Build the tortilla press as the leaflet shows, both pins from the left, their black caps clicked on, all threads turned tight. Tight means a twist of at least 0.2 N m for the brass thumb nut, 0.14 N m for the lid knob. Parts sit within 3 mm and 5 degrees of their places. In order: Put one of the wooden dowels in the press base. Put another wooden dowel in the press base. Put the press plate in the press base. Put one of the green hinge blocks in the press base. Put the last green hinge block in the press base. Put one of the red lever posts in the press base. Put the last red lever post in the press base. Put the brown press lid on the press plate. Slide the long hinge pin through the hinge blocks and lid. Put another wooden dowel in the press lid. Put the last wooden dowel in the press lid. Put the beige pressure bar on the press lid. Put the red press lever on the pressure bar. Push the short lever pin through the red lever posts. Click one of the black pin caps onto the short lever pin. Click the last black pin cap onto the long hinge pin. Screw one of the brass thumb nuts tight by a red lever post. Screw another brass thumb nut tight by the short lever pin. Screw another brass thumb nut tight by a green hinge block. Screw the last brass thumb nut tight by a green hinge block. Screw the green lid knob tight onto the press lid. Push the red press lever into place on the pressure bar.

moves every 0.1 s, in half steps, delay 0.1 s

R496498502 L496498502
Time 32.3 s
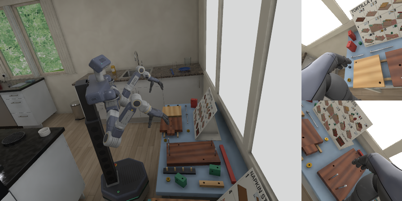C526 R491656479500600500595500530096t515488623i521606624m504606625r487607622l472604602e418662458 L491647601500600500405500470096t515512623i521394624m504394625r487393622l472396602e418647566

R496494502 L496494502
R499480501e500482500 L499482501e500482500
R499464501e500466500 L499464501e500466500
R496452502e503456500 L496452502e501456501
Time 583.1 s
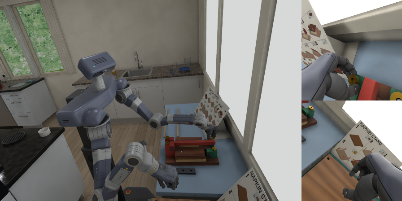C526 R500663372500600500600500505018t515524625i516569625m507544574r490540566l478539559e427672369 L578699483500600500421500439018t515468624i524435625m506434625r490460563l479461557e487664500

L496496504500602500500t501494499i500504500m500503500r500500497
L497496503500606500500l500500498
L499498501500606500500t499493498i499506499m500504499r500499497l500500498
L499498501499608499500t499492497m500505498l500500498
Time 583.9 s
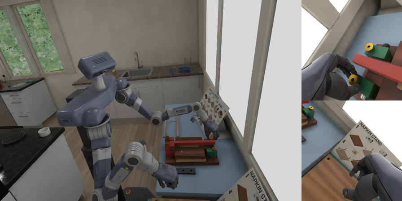C526 R500663372500600500600500505018t515524625i516569625m507544574r490540566l478539559e427672369 L578699484500600501429499571020t517469624i524434626m506434626r490460559l478461554e487668516

L496498502500424500500r500500501
L496498499500398500500i500499500m500499500
L497498497500392500500t499502500m500501500r500500502l501500502
L499500499500392500500i499501500r500500503l501500503
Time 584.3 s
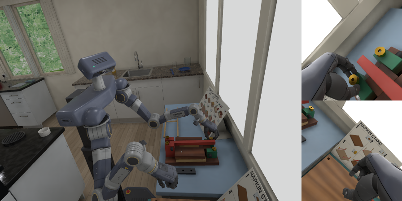C526 R499663372500600500600500505018t515524625i516569625m507544574r490540566l478539559e427672369 L578699483499600500401499516024t516471624i524432625m506432626r490460561l479461555e482672511

L500500500501392499500t499497500i499505500m500505500r500500505l500500505
L500498500501390499500t499496500i500505500m500501500
L497498500501396499500t499496500i500501500
L496496502501434499500t500499499i500502499m500502499
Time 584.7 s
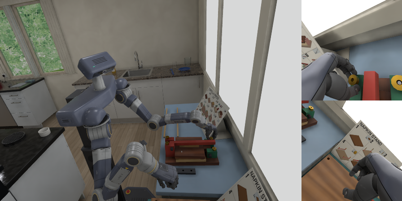C526 R500663372500600500600500505018t515524625i516569625m507544574r490540566l478539559e427672369 L578699483500600499419499441021t515470625i524435626m506433626r490460566l478461560e486665500

L497496503503484500500t501495499i499504499m500505499r500499499l501500499
L497498503501542501500t502492497i499506498m500507497r500500497l501500497
L496498504500588500500t501493498i499505499m500505498
L496498504499606499500r500500497l501500497
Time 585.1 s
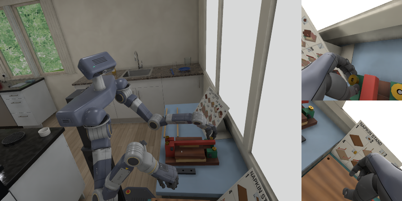C526 R500663372500600500600500505018t515524625i516569625m507544574r490540566l478539559e427672369 L578699483499600500413499451018t516468624i524435625m506435625r490460564l479461558e486665501

L496498504499608499500t500492498i499505499m500505499r500500497l500500498
L497498503500608500500t499491497i499507498r500500497l500500498
L497496503500606500500t499492498i499506498l500500498
L499498504499606499500t500497499i500502499m500502499r500499500l501500500
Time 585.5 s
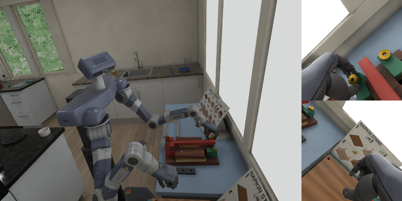C526 R500663372500600500600500505018t515524625i516569625m507544574r490540566l478539559e427672369 L578699483499600501404499529018t516468624i524435625m506435626r491460560l479461555e482672511

L500496503497604500500t501501500i500499500m500500499r500500502l500500501
L499496501497544500500t501502500i500497501m500498500
L497498500499458499500t500501500i500498500m500498500l500500501
L494500500500408500500
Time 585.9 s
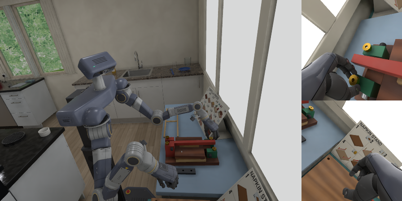C526 R500663372500600500600500505018t515524625i516569625m507544574r490540566l478539559e427672369 L578699484500600500427499568022t517471624i524433626m506434625r491460562l479461556e489667517

L496498499500396500500
L497498500500394500500m500501500
L500498500500392500500
L500498500501390499500t498497500i500505500r499500504l500500504
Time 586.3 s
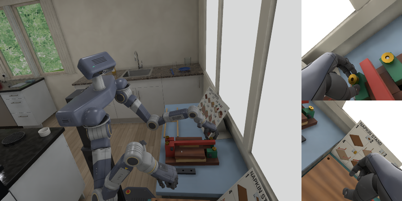C526 R500663372500600500600500505018t515524625i516569625m507544574r490540566l478539559e427672369 L578699483499600500400499498023t517470624i524432625m506432626r491460562l479461556e482672510

L500498500501390499500
L497498500501410499500i500502500
L496496502503452500500t501500500m500502500
L496498504501506501500t502496499i499503499m500504499r500499499l500500499
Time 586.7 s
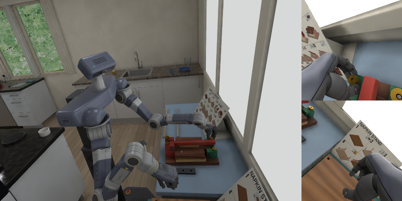C526 R500663372500600500600500505018t515524625i516569625m507544574r490540566l478539559e427672369 L578699483500600500425500434021t514469624i525434626m506432626r490460566l479461560e487664499

L497500506500562500500t502492498i498506499m500506498r500500497l501500497
L496498504500598500500t500493498i499505499m500504498
L496498504500608500500t499493498i499505499r500500497l501500497
L499498504500608500500t498492497i499507498m500504498r500500497l501500497
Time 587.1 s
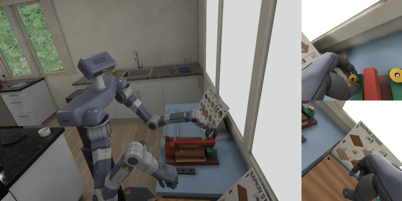C526 R500663372500600500600500506018t515524625i516569625m507544574r490540566l478539559e427672369 L578699483499600501403500478018t517467624i524434626m506434625r490460563l479461557e483670504

L499498504499606499500
L499498504497606500500t499495499i499504499m500503499l500500499
L499496504497608500500t501499500i500501500m500501500r500500501l500500501
L497496503499588499500t501501500i500498500m500499500
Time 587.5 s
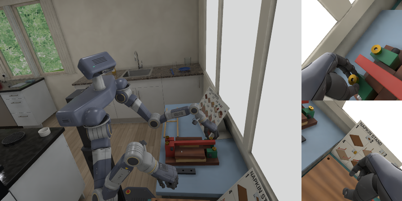C526 R500663372500600500600500505018t515524625i516569625m507544574r490540566l478539559e427672369 L578699484500600501422499562019t516468624i524435626m506434625r490460561l479460555e487669515

L499498501499510499500t501501500i500497500m500498500
L497498500499434501500t500501500i500498500r500500501l500500501
L493498499500400500500
L496496499500394500500m500501500
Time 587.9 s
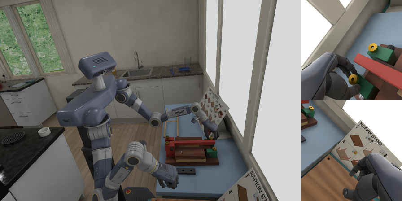C526 R500663372500600500600500505018t515524625i516569625m507544574r490540566l478539559e427672369 L578699484499600501412499548023t517470624i524432626m506432625r490460562l479461556e486670515

L499498499500392500500
L500500500500392500500t498500501i499504500m500501500r500499504l500500503
L500500500501390499500t498497501i499502500
L500498500501392499500m500499500
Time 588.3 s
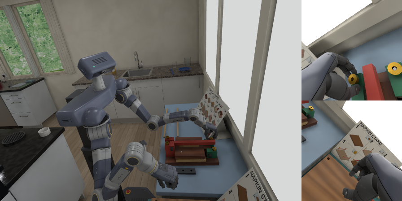C526 R500663372500600500600500505018t515524625i516569625m507544574r490540566l478539559e427672369 L578699483499600500408499460022t515470625i524433626m506432625r490460565l478461559e484669504

L499496501501426499500
L497496503t501496498i500505499m500503499r500500499
L496498504500532500500t501492497i499507498m500505498r500500497l501500498
L497498506500582500500t501495498m500504499
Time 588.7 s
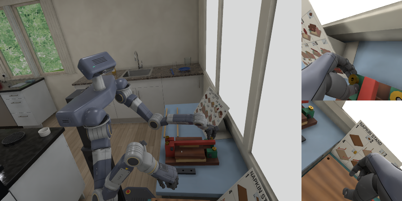C526 R500663372500600500600500505018t515524625i516569625m507544574r490540566l478539559e427672369 L578699483500600500424500435020t515468625i524434626m506432625r490460566l478461560e487663498

L496498504500604500500t500494498r500500497l501500497
L496498504500608500500t500492498r500500497e486530556
L497498503500608500500t499491497i499507498m500504499r500500497l501500498
L497496503499608499500l500500498
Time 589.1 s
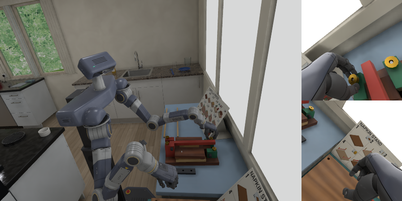C526 R500663372500600500600500505018t515524625i516569625m507544574r490540566l478539559e427672369 L578699483499600501401499515018t516467624i524434626m506433625r490460562l479460556e482672511

L497496503499608499500t500496499i500503499m500502499r500500499l500500499
L500496503499610499500t501500500i500499500m500499500r500500501l500500501
L499496501497584500500t501502500i500498500m500498500
L499494501497540500500i500498500
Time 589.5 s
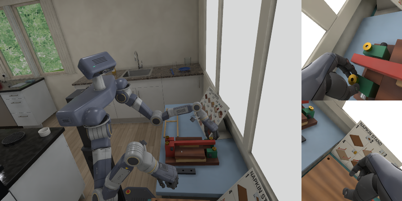C526 R500663372500600500600500505018t515524625i516569625m507544574r490540566l478539559e427672369 L578699484500600501433499575020t517468624i524434625m506433625r490460561l479460556e488668517

L499496501r500500501
Lm500502500
hold
L499500501500472500500
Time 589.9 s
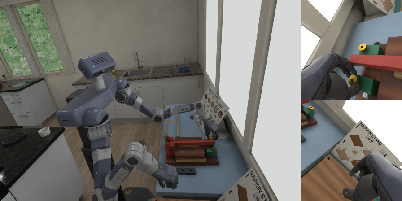C526 R500663372500600500600500505018t515524625i516569625m507544574r490540566l478539559e427672369 L578699484500600500441500581022t517470624i524432625m506432625r490460562l479460556e491664518

L499502501500428500500t499500500m500501500
L499502499500402500500
L497500497500394500500
L497498497501394499500
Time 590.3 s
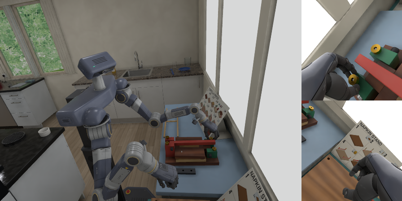C526 R500663372500600500600500505018t515524625i516569625m507544574r490540566l478539559e427672369 L578699484499600500408499539022t516470624i524432625m506433625r490460563l479460556e485671515

L499498499501394499500
L500498500501392499500t499501500i500505500r500500504l500501503
L500498500500390500500
L497496500501406499500i500505500
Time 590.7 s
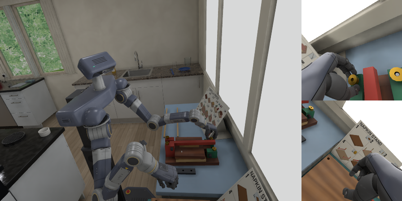C526 R500663372500600500600500505018t515524625i516569625m507544574r490540566l478539559e427672369 L578700483500600500408499461022t515470624i524434626m506433625r491460565l479461558e483670506

L496496502501448499500t501497499i499501499m500501499
L497498503500500500500t501493499i499502499m500503499r500499498l500499498
L496498504501558501500t501492498i499503499m500504499r500500497l501500497
L496498504500596500500t500494499l501499497
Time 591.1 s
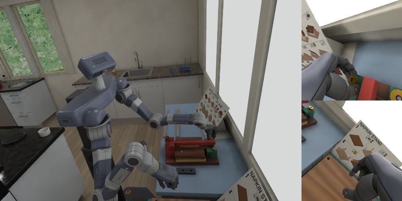C526 R500663372500600500600500505018t515524625i516569625m507544574r490540566l478539559e427672369 L578699483500600500414500448019t516469624i524435625m506434625r491459565l479461558e485667502

L497498506500608500500t499494498i499504499m500504499r500500497l501499497
L499498504500608500500t499492498i499506498r500500497
L499498504499606499500m500505498l500500498
L499498504499606499500t499494498i500504499m500503499l500500499
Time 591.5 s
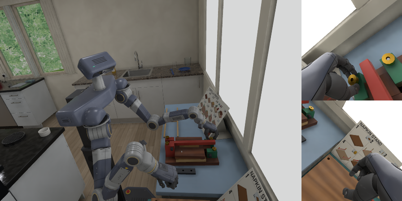C526 R500663372500600500600500505018t515524625i516569625m507544574r490540566l478539559e427672369 L578699483499600501401499515018t516468624i523435625m506434625r491460561l479460555e482672510

L499498504499608499500t500498500i500501500m500501500r500500501l500500501
L499496504497594500500t500501500i500498500m500499500
L500496503497520500500i500498500m500498500
L499498501499440499500
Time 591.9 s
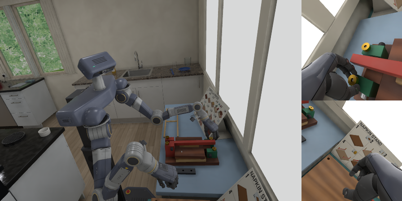C526 R500663372500600500600500505018t515524625i516569625m507544574r490540566l478539559e427672369 L578699484500600501432499574021t516470624i524434625m506434625r491460562l479460555e489667517

L496500499500402500500m500500501
L496498499500392500500m500501500
L499498499500392500500
L500498500501394499500t499500500i500499500r499500504l500501504
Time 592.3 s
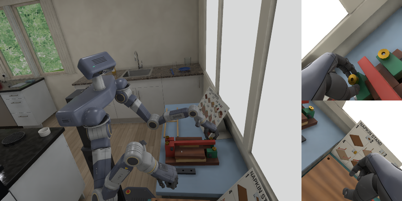C526 R499663372500600500600500505018t515524625i516569625m507544574r490540566l478539559e427672369 L578699483499600500401499512022t516470624i524433625m506433625r491460562l479460556e483672512

L500498500501392499500t499497500
L500498500500390500500
L497496500501420499500t500500501
Lt501498500i500502500m500501500
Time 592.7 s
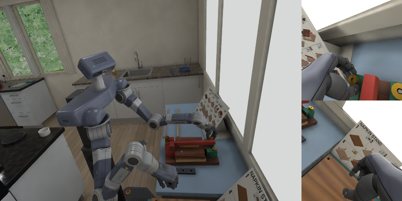C526 R500663372500600500600500505018t515524625i516569625m507544574r490540566l478539559e427672369 L578699483500600500424500435022t514469624i524432625m506433625r490460566l479461559e487663499

L499500504501526501500t502493498i499504499m500503499r500500497l500500498
L497500506500578503500t501494498l501500497
L497498506499602501500m500503499r500500497
L497498506499608499500i500504500m500503500r500500497l501499497
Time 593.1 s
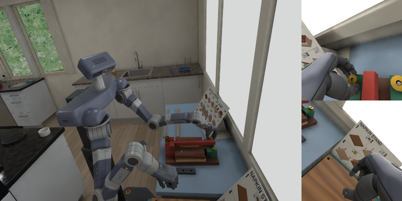C526 R500663372500600500600500505018t515524625i516569625m507544574r490540566l478539559e427672369 L578699483499600501407499464019t516468624i523433625m506434625r490460564l479461557e484668503

L497498503499608499500t499494498i500505499m500504499r500500497
L499498501500606500500t499493498l500500498
L500498503500606500500t499496499i500502499m500502499r500500499
L499498504499608499500t501500500i500499500m500499500r500500502l500500501
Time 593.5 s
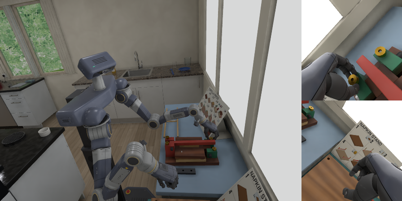C526 R500663372500600500600500505018t515524625i516569625m507544574r490540566l478539559e427672369 L578699483499600501414499551019t515469624i524434625m506435625r490460561l479460554e485670515

L497496503499568499500t501501500i500498500m500498500r500500502
L497498500497484500500
L496500499499418501500
L494498497500396500500m500501500
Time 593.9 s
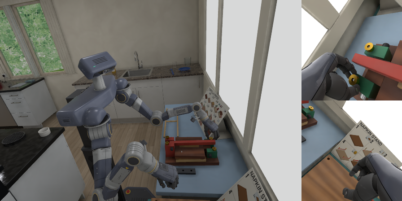C526 R500663372500600500600500505018t515524625i516569625m507544574r490540566l478539559e427672369 L578700484499600500420499559022t516470624i524432625m506433625r490460562l479460556e488668516

L497496497501392499500i500502500m500501500
L500500500501392499500
L499500501501392499500t499497501i500503501m501500500r500500504l500501504
L499498501501390499500i500499500
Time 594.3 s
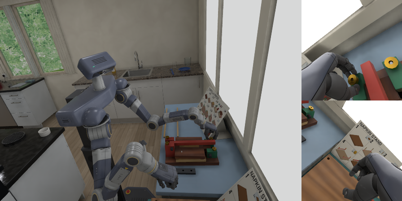C526 R500663372500600500600500505018t515524625i516569625m507544574r490540566l478539559e427672369 L578700483499600500401499485022t516470624i524433625m506433625r490460563l479460556e482672509

L499496501501398499500t499498499i500501499m500502499r500500502
L499496501501438499500t501494498i499503499m500504499r500499498l501499499
L499496501501488499500t502491497i499506499m500506498r500500497l501499497
L497498503500548500500t502493498i499504499m500504499r500500497
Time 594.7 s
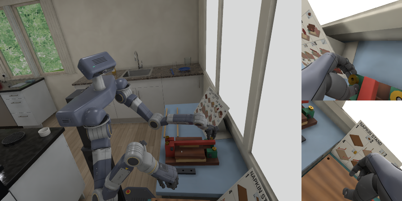C526 R500663372500600500600500505018t515524625i516569625m507544574r490540566l478539559e427672369 L578699483500600500425500433020t515468624i524434625m506434625r490460565l479461559e487663499

L496498504500590500500i499504499m500504499r500500497l501500498
L496498504500606500500t501494498r500500497l500500498
L497498503500608500500t499494498r500500497l500500498
L497498503499608499500t499493498i499506499m500505499r500500497l500500498
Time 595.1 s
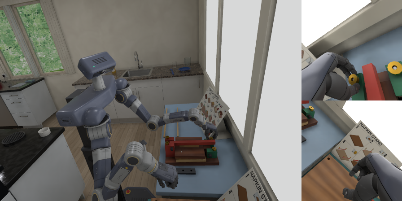C526 R500663372500600500600500506018t515524625i516569625m507544574r490540566l478539559e427672369 L578700483499600501400499492019t517467624i523434625m506434625r490460561l479460555e482671507

L497498503499606499500t499494498i500505499m500504499
L499498501500606500500t500498500i500501500m500501500r500500501l501500500
L499496501500602500500t501500500i500499500m500499500l500500501
L497496500499536499500t501501500i500498500m500498500
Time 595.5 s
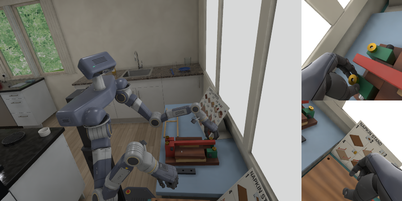C526 R500663372500600500600500505018t515524625i516569625m507544574r490540566l478539559e427672369 L578699484500600501430499572020t517469624i524434625m506434625r490460560l479460554e489667517

L497498500499452499500l500500501
L494500500500406500500
L496498499500394500500m500501500
L499498499500392500500i500501500
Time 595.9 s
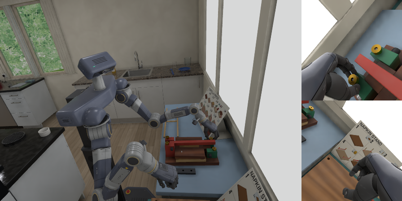C526 R500663372500600500600500505018t515524625i516569625m507544574r490540566l478539559e427672369 L578699483499600500407499536022t517470624i524432625m506432625r490460561l479460555e484671514

L499498499501392499500
L500500500501390499500t498497500i500505500m500500499r500500505l500501504
L499498501501388499500i500501500
L499496501501412499500t498501500m500501500
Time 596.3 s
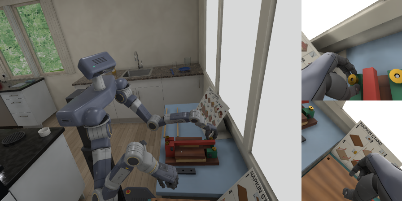C526 R500663372500600500600500505018t515524625i516569625m507544574r490540566l478539559e427672369 L578700483499600499410499457021t516469624i524434626m506432625r490460563l479461557e483670505

L499496501501458499500t501497499i499502499m500503500
L497498503501514499500t502493498i499505499m500505499r500499498l501499498
L496498504500568500500t501490497i499505499m500506498r500500497
L496498504500600500500l501499497
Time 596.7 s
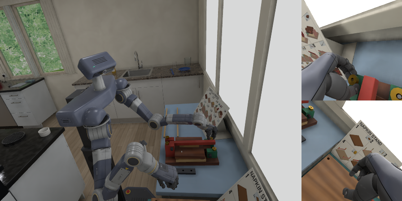C526 R500663372500600500600500505018t515524625i516569625m507544574r490540566l478539559e427672369 L578700483500600500418500443019t516468624i524435625m506434625r490460564l479461558e486664500

L496498504500608500500t499491497i499506498m500505498r500500497
L497498506500608500500t498492498r500500497l500500498
L499498504499608499500l500500498
L499498504499606499500t499495499i500503499m500503499l500500499
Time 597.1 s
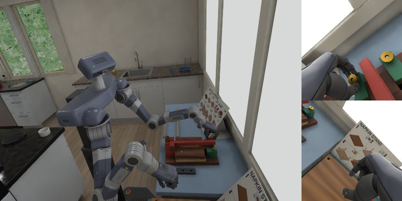C526 R500663372500600500600500505018t515524625i516569625m507544574r490540566l478539559e427672369 L578700483499600501402499520018t516467624i523435625m506434625r491460561l479460555e482672510

L499496504499606499500t501499499i500500501m500501500r500500501l500500501
L499496504497594500500t501501499i500498500m500498500
L499496501497554500500t501500500
Lm500499500
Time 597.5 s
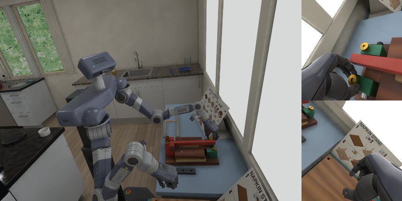C526 R500663372500600500600500505018t515524625i516569625m507544574r490540566l478539559e427672369 L578699484500600500440500580021t517469623i524433625m506433625r491460562l479460556e491665517

Lm500501500
L499498501500500500500
Lt499498499
hold
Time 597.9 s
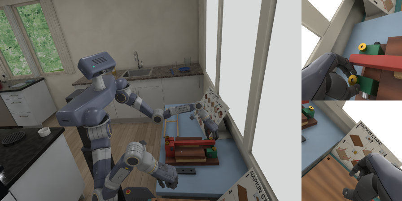C526 R500663372500600500600500505018t515524625i516569625m507544574r490540566l478539559e427672369 L578699484500600500440500580021t517469624i524433625m506433625r491460562l479460556e491665517

L499500501500488500500
L499500501500448500500
L500500500500410500500
L499498499500396500500t499497499
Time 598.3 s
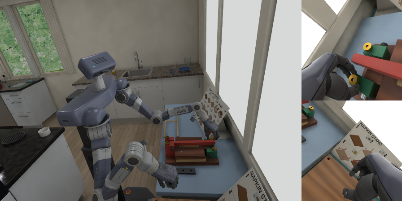C526 R500663372500600500600500505018t515524625i516569625m507544574r490540566l478539559e427672369 L578700484499600500416499554021t516469624i524433625m506433625r491460562l479460556e486670515

L499498499500394500500i500501500
L499498499501392499500t501497499
L499498499501392499500t500502501m500503501r499500504l500501504
L500498497501392499500t501503501i500499500m500504500
